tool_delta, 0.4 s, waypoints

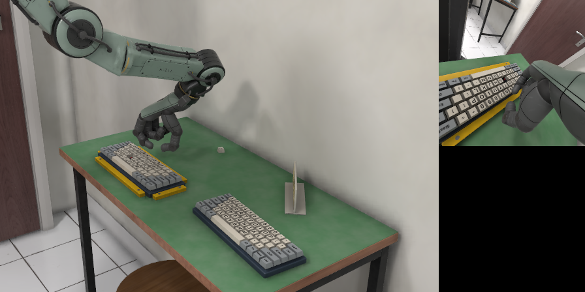R -152 609 1343, -3 100 -3, -91 -2 40, 10, tips 22 35 128, 23 77 131, 8 52 89, -13 48 79. Base. Camera 650, 0 41 91, 100 -1 0

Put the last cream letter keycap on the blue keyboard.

R475479500499502552499t500500500i500500500m500500500r500500500 B500500500
